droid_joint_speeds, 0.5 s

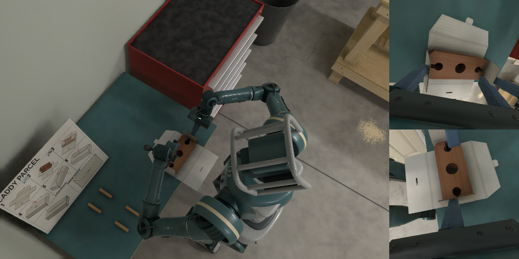R joints 45 46 -57 113 -97 76 -44, 387 -99 85, -7 51 -86, 99 14 1, 0. L joints 39 28 -45 118 -120 101 73, 387 67 108, 5 -33 -94, 15 -93 33, 110. Torso joints 401. Base. Camera 72 446 1491, 21 -36 -91, -76 -64 8

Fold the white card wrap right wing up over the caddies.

[-0.12, -0.11, -0.02, -0.08, -0.02, -0.18, -0.06, 1.00, 0.29, -0.24, -0.40, -0.39, 0.02, 0.05, 0.13, 0.00, 0.002, 0.000, 0.000, 0.000]
